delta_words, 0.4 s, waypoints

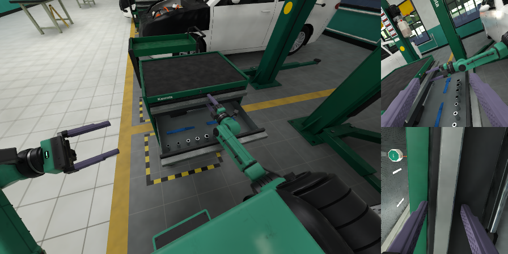R 105 478 601, -39 -1 92, -1 100 1, 52. L -230 303 213, 87 7 49, 45 32 -83, 80. Camera 1327, 0 77 64, 100 0 0

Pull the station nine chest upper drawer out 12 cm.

R near 1 tipaway 0 close 52 L right 0 tipaway 0
